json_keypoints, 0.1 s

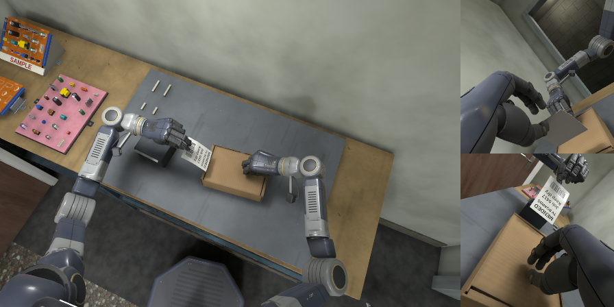R 551 -134 963, 3 38 -92, 7 92 39, 4, tips 15 39 124, 24 58 125, 6 58 125, -10 40 66, -21 39 60. L 546 87 1084, -2 -79 -61, 4 61 -79, 17, tips 15 -30 124, 23 -62 125, 7 -61 125, -10 -40 66, -21 -39 59. Base. Camera 209 -139 1949, 37 8 -93, 22 -97 0
{"right": {"points": [546.9, -180.6, 1073.9, 549.7, -145.8, 958.4, 551.3, -123.2, 967.8], "thumb": [15.1, 38.6, 123.7], "index": [23.8, 58.2, 125.3], "middle": [6.0, 57.9, 125.2], "ring": [-9.8, 40.0, 66.1], "little": [-21.4, 39.0, 59.6]}, "left": {"points": [549.2, 181.6, 1157.8, 547.2, 98.0, 1069.7, 545.6, 75.7, 1098.6], "thumb": [14.6, -30.0, 124.3], "index": [23.3, -61.8, 125.3], "middle": [6.7, -61.2, 125.0], "ring": [-9.8, -40.5, 65.7], "little": [-21.3, -38.6, 59.1]}, "base": [0.0, 0.0, 0.000]}

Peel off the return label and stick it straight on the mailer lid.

{"right": {"points": [547.0, -183.6, 1063.4, 548.0, -165.4, 941.3, 552.1, -112.1, 962.9], "thumb": [14.0, 5.8, 126.5], "index": [24.0, 58.0, 125.7], "middle": [6.0, 58.1, 125.3], "ring": [-9.8, 40.0, 66.2], "little": [-21.1, 39.0, 60.1]}, "left": {"points": [550.8, 180.4, 1157.3, 548.6, 97.2, 1068.9, 547.0, 74.5, 1098.0], "thumb": [14.5, -29.4, 123.6], "index": [23.8, -61.6, 125.3], "middle": [6.7, -61.3, 125.0], "ring": [-9.8, -40.5, 65.8], "little": [-20.8, -38.7, 58.9]}}
